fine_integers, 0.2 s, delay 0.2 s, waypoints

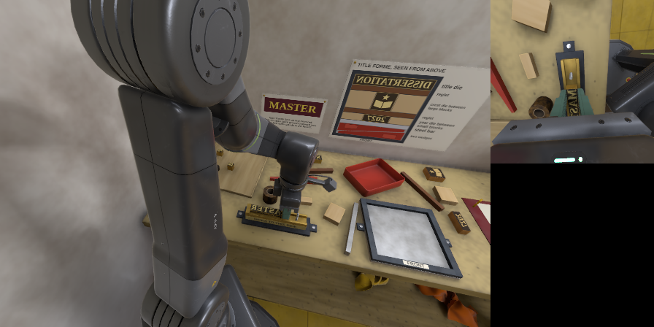R 180 -318 65, 0 0 -100, -77 64 0, 21. Camera -97 -40 604, 65 -34 -68, -46 -89 0
18032,-31840,6469,-13301,28440,-7,2100

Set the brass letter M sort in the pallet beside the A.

18150,-31703,5838,-13440,28369,-18,0
